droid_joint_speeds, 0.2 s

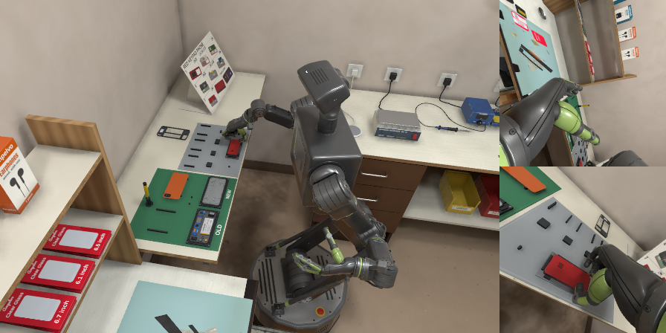R joints -26 34 33 139 36 -85 20, 305 -396 41, 0 0 -100, 97 -26 0, 21, tips 17 21 107, 17 71 108, 7 43 74, -10 40 66, -21 39 60. L joints -37 -8 97 135 137 -88 57, 117 346 267, 57 -77 28, -81 -49 32, 96, tips 15 12 123, 21 -106 124, 4 -106 125, -13 -107 122, -28 -104 102. Torso joints 415. Base. Camera 372 950 1193, -7 -71 -70, -100 8 2

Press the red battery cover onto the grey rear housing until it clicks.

[-0.02, 0.00, 0.07, -0.03, 0.05, 0.02, -0.05, 0.79, 0.000, 0.000, 0.000, 0.000, 0.000, 0.000, 0.000, 0.000, 0.000, 0.000, 0.000, 0.000, 0.000, 0.000, 0.000, 0.00, 0.00, 0.00, 0.00, 0.00, 0.00, 0.00, 0.00, 0.000, 0.000, 0.000, 0.000, 0.000, 0.000, 0.000, 0.000, 0.000, 0.000, 0.000, 0.000, 0.000, 0.000, 0.000, 0.000, 0.000, 0.000, 0.00]
